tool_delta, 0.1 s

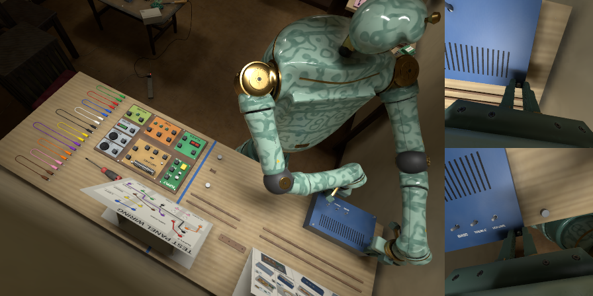R 531 945 281, 1 100 0, -89 0 46, 16. L 672 945 42, 0 100 0, 86 0 -51, 16. Base. Camera 1034, 9 89 44, 100 -10 0

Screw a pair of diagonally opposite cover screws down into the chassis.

R500501500500500445500 L499499500500500445500 B500500500
